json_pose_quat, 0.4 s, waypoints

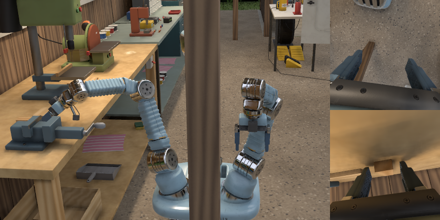R 169 -713 922, 0 -79 -62, 100 0 0, 62. L 425 202 933, 0 0 -100, 0 100 0, 94. Camera 1903 157 1636, -92 -17 -35, -16 99 -4
{"right": {"position": [0.169, -0.713, 0.922], "rotation": [0.309, 0.635, 0.637, -0.310], "gripper": 0.062}, "left": {"position": [0.425, 0.202, 0.933], "rotation": [0.001, 0.000, -1.000, 0.000], "gripper": 0.094}}

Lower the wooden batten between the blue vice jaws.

{"right": {"position": [0.169, -0.712, 0.922], "rotation": [0.313, 0.633, 0.636, -0.311], "gripper": 0.022}, "left": {"position": [0.424, 0.203, 0.934], "rotation": [0.000, 0.000, -1.000, 0.000]}}
